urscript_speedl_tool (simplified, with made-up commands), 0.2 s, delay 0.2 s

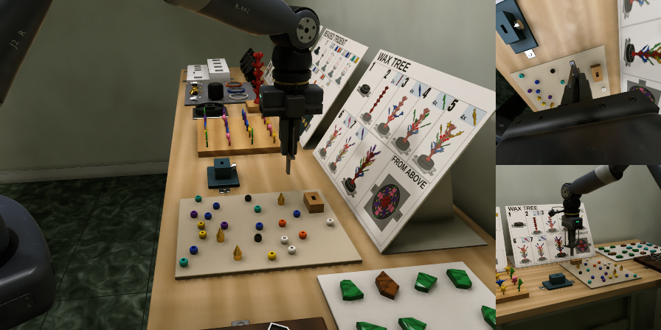R 76 301 712, -1 100 0, 99 1 13, 7. Base. Camera 420, 0 43 90, 100 1 0

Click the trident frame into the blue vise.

speedl(in_tool([0.154, -0.157, -0.003, 0.00, 0.00, 0.00]), a=5)
rq_move(255)
set_base([0.000, 0.000, 0.00])
